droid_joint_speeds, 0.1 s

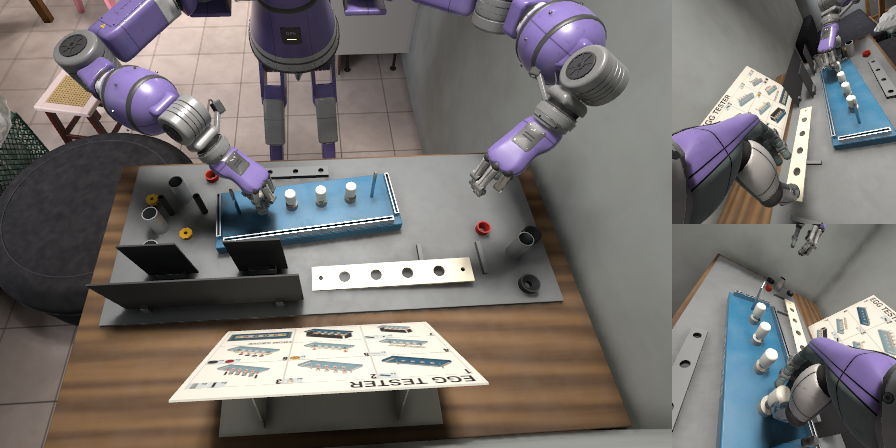R joints 101 47 -77 105 83 -57 -5, 518 -80 109, 0 0 -100, 50 87 0, 19, tips 16 30 124, 24 63 125, 6 64 125, -10 41 60. L joints 125 56 -85 54 119 -81 -60, 592 376 234, 0 0 -100, -52 85 0, 34, tips 15 -22 125, 23 -72 126, 6 -71 125, -10 -40 66. Torso joints 409. Base. Camera 989 58 797, -49 4 -87, 6 100 1

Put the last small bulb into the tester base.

[-0.04, 0.00, -0.01, -0.01, -0.03, 0.03, -0.01, 0.96, -0.010, 0.040, -0.005, -0.002, -0.020, 0.000, 0.003, -0.023, -0.006, 0.000, 0.010, -0.019, 0.00, 0.00, 0.00, 0.00, 0.00, 0.00, 0.00, 0.65, 0.000, 0.000, 0.000, 0.000, 0.000, 0.000, 0.000, 0.000, 0.000, 0.000, 0.000, 0.000, 0.000, 0.000, 0.000, 0.00]
